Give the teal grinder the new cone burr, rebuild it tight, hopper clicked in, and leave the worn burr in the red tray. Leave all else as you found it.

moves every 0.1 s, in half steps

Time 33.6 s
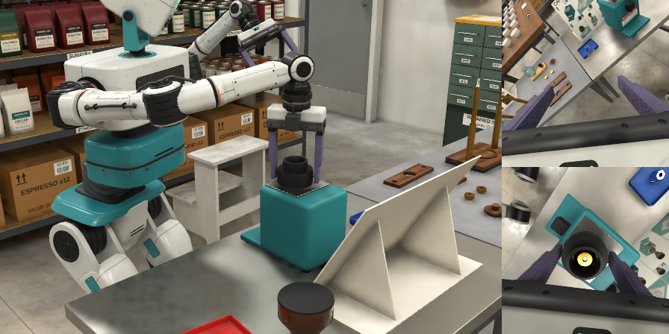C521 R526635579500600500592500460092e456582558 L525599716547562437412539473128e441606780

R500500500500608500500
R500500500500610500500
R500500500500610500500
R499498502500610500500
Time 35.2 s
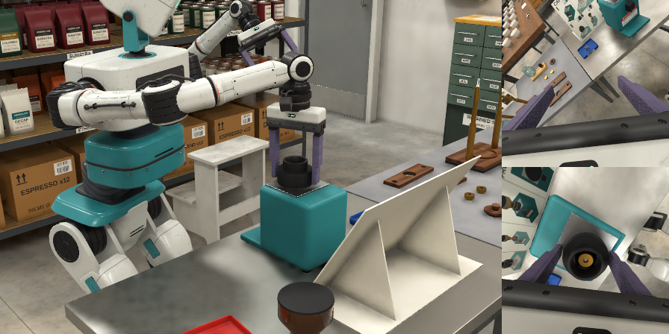C521 R526635579500600500417500556092e455582558 L525599716547562437412539473128e441606780

R500500500500560500480
R500500500500532500500
R500500500
hold
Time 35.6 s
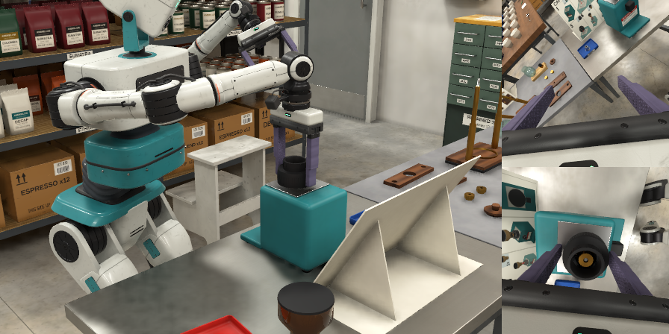C521 R526635579500600500436501577086e455581558 L525599716547562437412539473128e441606780

hold
R503500499500500500500
hold
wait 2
R503500499500454500500
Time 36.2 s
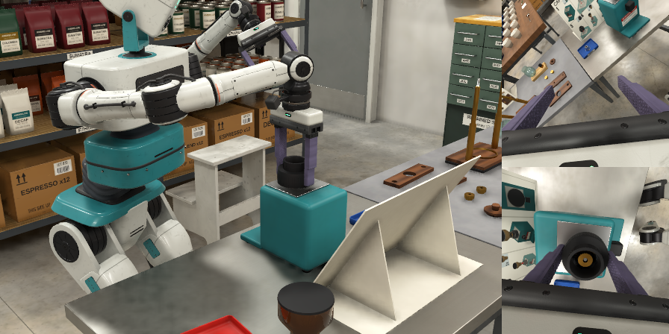C521 R526635580500600500433500574083e455582558 L525599716547562437412539473128e441606780

R503500499500408500500
R503500499500390500500
R501500498500390500500
R500500500500390500500
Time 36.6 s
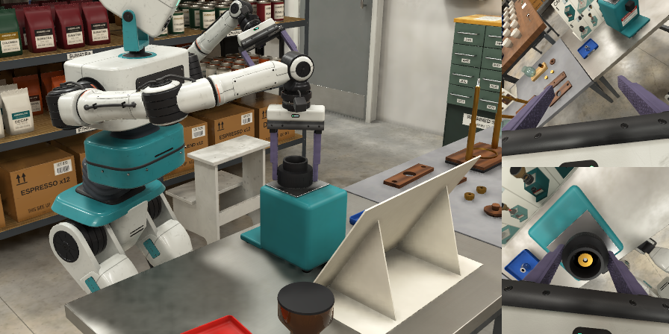C521 R526635580500600500400500502083e455582558 L525599716547562437412539473128e441606780

R500500500500388500500
R500500500500390500500
R500500500500390500500
R500500500500390500500
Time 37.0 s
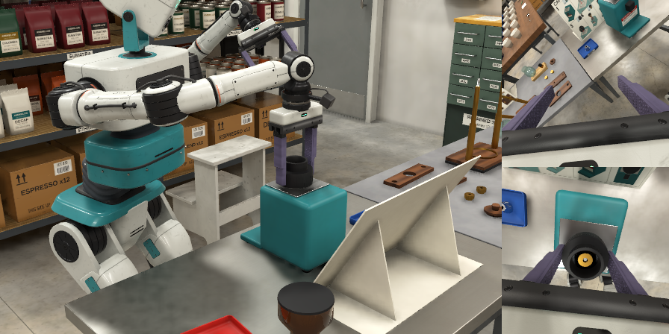C521 R526635580500600500432500427083e455582558 L525599716547562437412539473128e441606780

R500500500500390500500
R501500498500390500500
R501500498498390499500
R501500498498392499500
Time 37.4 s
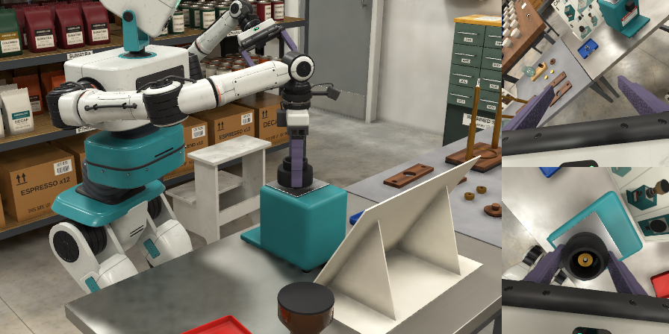C521 R526635580500600500508500400083e456583559 L525599716547562437412539473128e441606780

R501500498500392500500
R501500498500390500500
R501500498500390500500
R501500498500390500500
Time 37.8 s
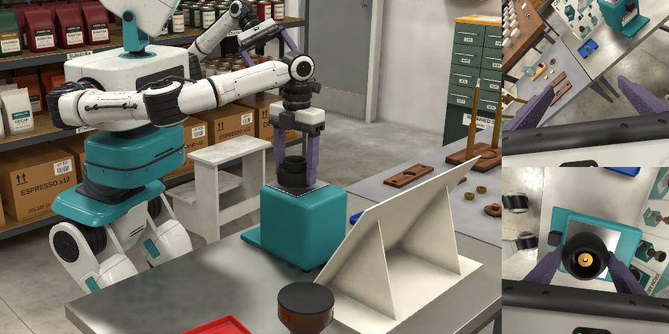C521 R526635580500600500579500439083e456583559 L525599716547562437412539473128e441606780

R501500498500390500500
R501500498500392500500
R501500498500392500500
R501500498500390500500
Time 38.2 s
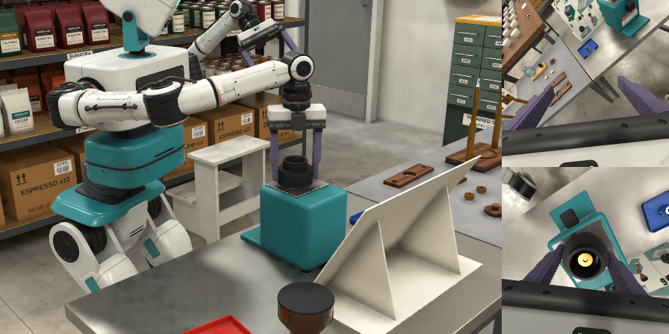C521 R526635580500600500598500518083e456583559 L525599716547562437412539473128e441606780

R501500498500390500500
R501500498500390500500
R501500498500390500500
R501500498500390500500
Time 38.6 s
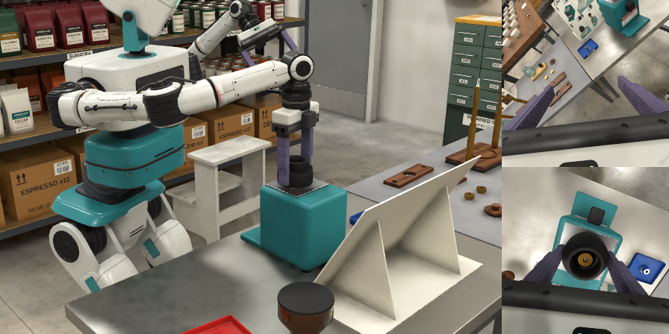C521 R526635580500600500553500585083e456583559 L525599716547562437412539473128e441606780

R501500498500396500500
R503500499500416500500
R503500499500442500510
R503500499500468500500
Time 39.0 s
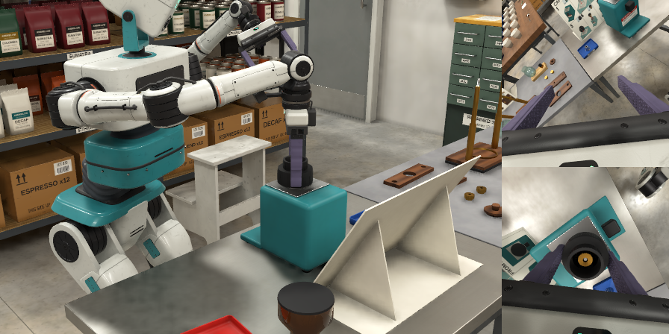C521 R526635580500600500500500600083e456583558 L525599716547562437412539473128e441606780

R503500499500488500500
hold
hold
hold
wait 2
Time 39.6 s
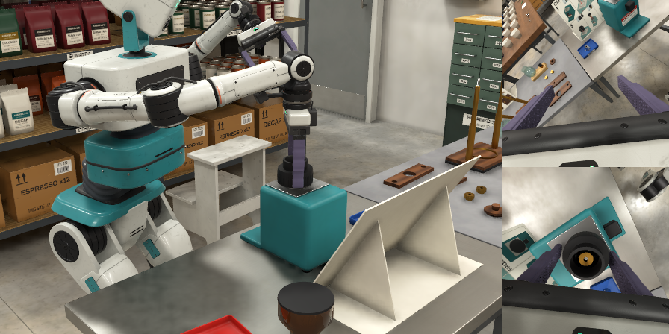C521 R526635580500600500497500600093e456583559 L525599716547562437412539473128e441606780

R500500500500546500500
R500500500500592500500
R500500500500608500500
R500500500500610500500
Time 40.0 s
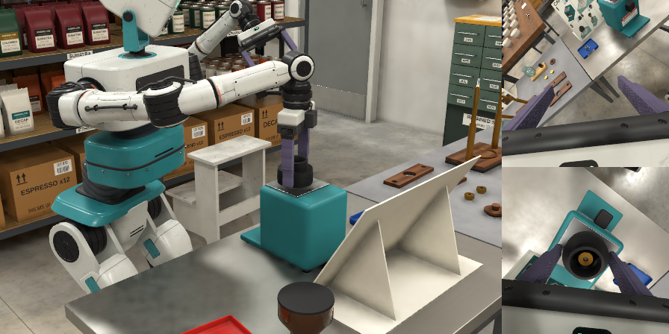C521 R526635580500600500550500587093e456583559 L525599716547562437412539473128e441606780

R500500500501610498500
R500500500501610498500
R500500500502610501500
R500500500502610501500
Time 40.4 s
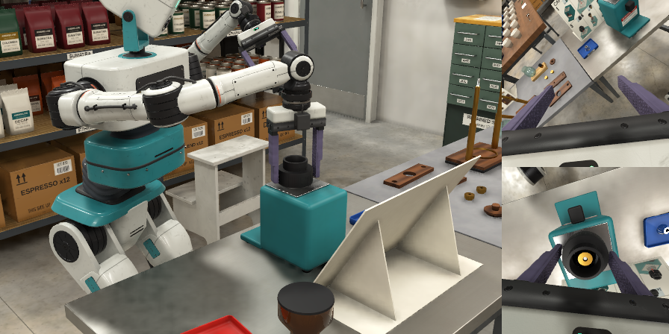C521 R526635580500600500598500521093e456583559 L525599716547562437412539473128e441606780

R500500500500610500500
R500500500500610500500
R500500500500608500500
R500500500500608500500
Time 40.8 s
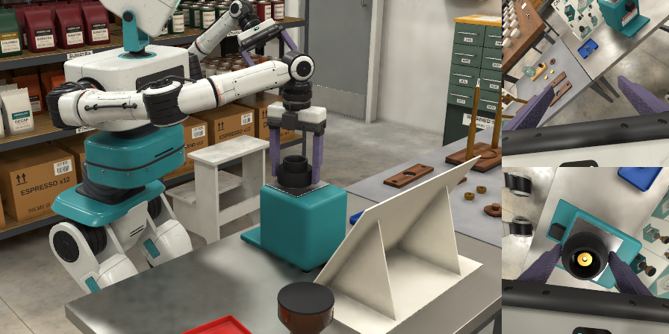C521 R526635580500600500581500442093e456582559 L525599716547562437412539473128e441606780

R500500500500610500500
R500500500500610500500
R500500500500610500500
R500500500500610500500
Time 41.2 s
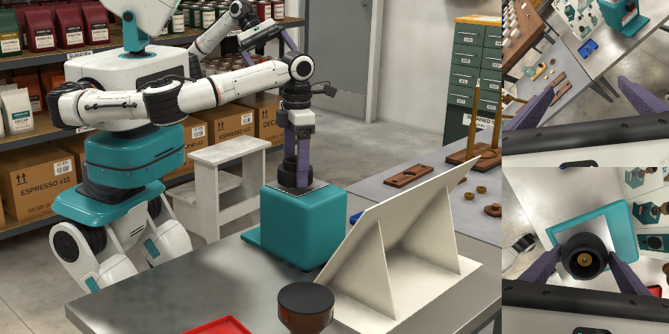C521 R526635580500600500511500401093e456582559 L525599716547562437412539473128e441606780

R500500500500608500500
R500500500500608500500
R500500500500610500500
R500500500500610500500
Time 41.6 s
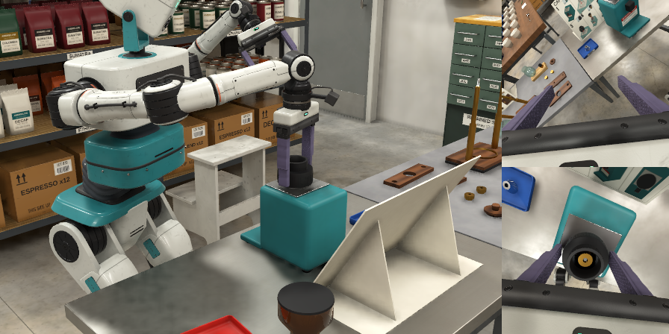C521 R526635580500600500434500425093e456582559 L525599716547562437412539473128e441606780

R498500499500610500500
R498500499500610500500
R500500500500610500500
R500500500500608500500
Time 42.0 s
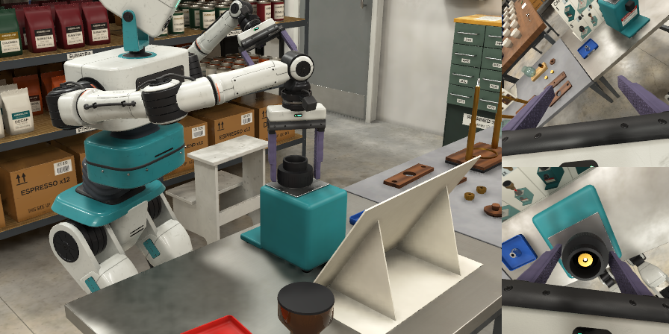C521 R526635580500600500400500499093e455581558 L525599716547562437412539473128e441606780

R500500500500608500500
R500500500500606500500
R500500500500586500500
R500500500500558500479
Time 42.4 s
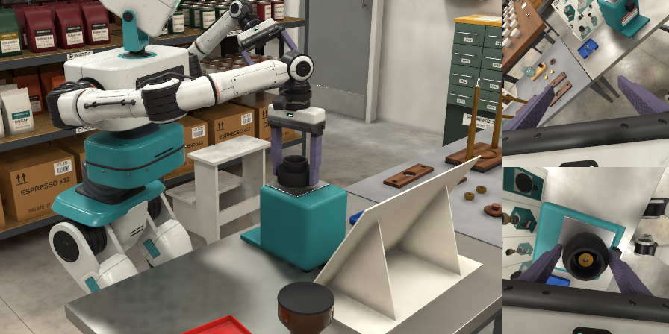C521 R526635579500600500426500568093e455581558 L525599716547562437412539473128e441606780

R500500500500530500500
R500500500500512500500
hold
hold
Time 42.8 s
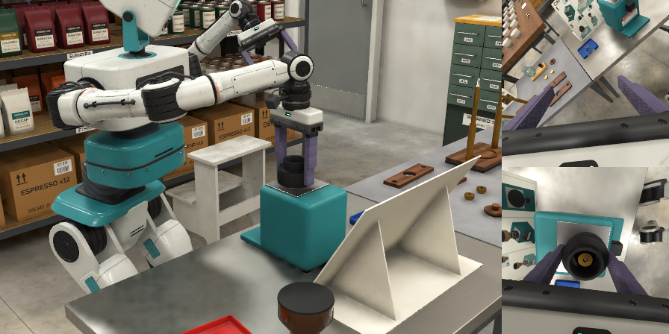C521 R526635580500600500437500577083e455581558 L525599716547562437412539473128e441606780

hold
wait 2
R503498499500454500500
R503498499500406500500
R503498499500390500500
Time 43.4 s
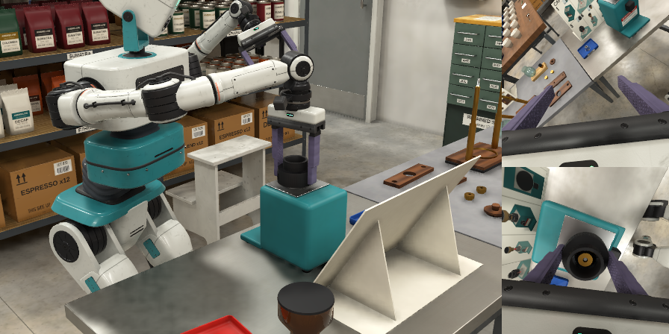C521 R526635580500600500414500552083e455581558 L525599716547562437412539473128e441606780

R501496498500390500500
R500496500500390500500
R500496500500388500500
R500494500500390500500
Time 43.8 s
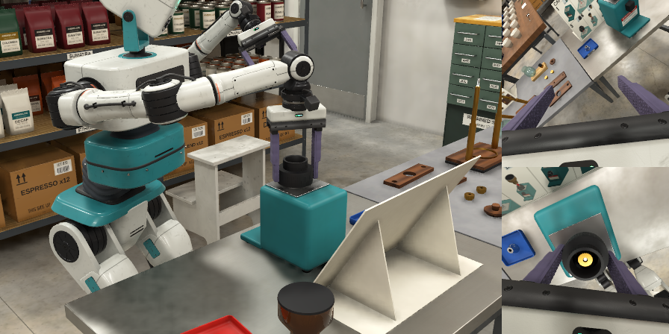C521 R526635580500600500404500471083e455581558 L525599716547562437412539473128e441606780

R500494500500390500500
R500494500500390500500
R500494500500390500500
R501494498500390500500
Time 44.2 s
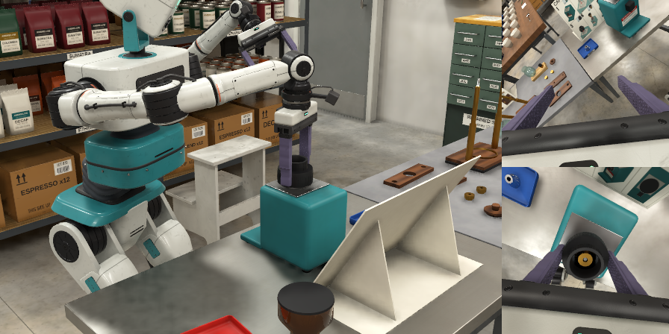C521 R526635580500600500457500410083e455582558 L525599716547562437412539473128e441606780

R501494498498392499500
R501494498498392499500
R501494498500390500500
R501494498500390500500
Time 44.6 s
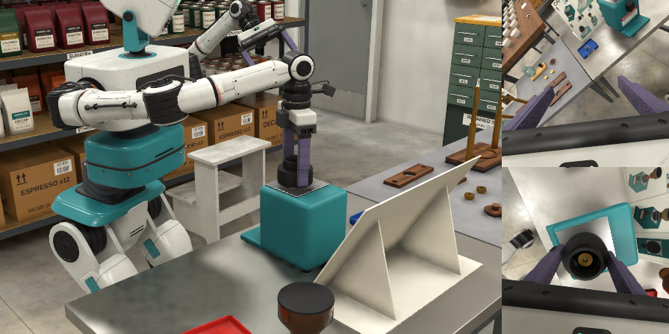C521 R526635580500600500538500408083e456582559 L525599716547562437412539473128e441606780

R501494498500390500500
R501494498500392500500
R500500500500398500500
R500502500500434500500
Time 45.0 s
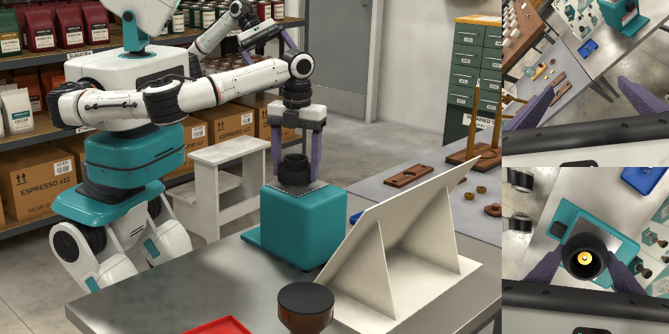C521 R526634580500600500593500464083e456582559 L525599716547562437412539473128e441606780

R501502498498476499500
hold
R501500498500500500500
hold
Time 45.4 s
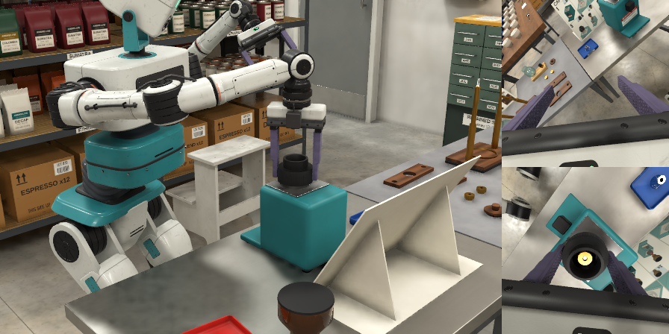C521 R526634580500600500597500475083e456582559 L525599716547562437412539473128e441606780

R500500500
R500498500
R500482500
R500464500
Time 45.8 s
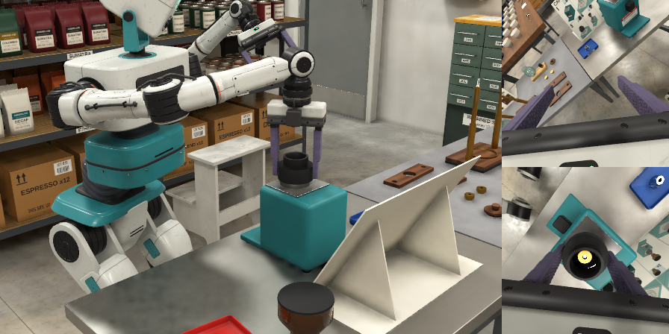C521 R526632579500600500597500474083e456581559 L525599716547562437412539473128e441606780

R499452502
R497448501
R493448495500506500500
R483452487500514500500
